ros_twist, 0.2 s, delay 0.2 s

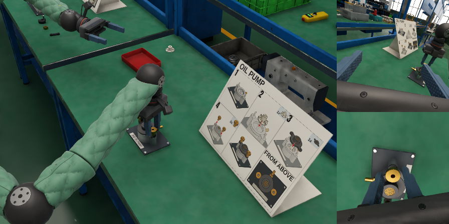R 831 -407 78, 0 0 -100, -86 -51 0, 35. L 814 6 229, 65 -76 -7, -76 -65 5, 110. Camera 535 -1366 966, 27 73 -63, 93 -35 -1

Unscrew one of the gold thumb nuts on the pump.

right_twist: {linear: {x: 0.000, y: -0.003, z: -0.002}, angular: {x: 0.01, y: 0.01, z: -2.01}}
right_gripper: {position: 0.035}
left_twist: {linear: {x: 0.000, y: 0.000, z: 0.000}, angular: {x: 0.00, y: 0.00, z: 0.00}}
left_gripper: {position: 0.110}
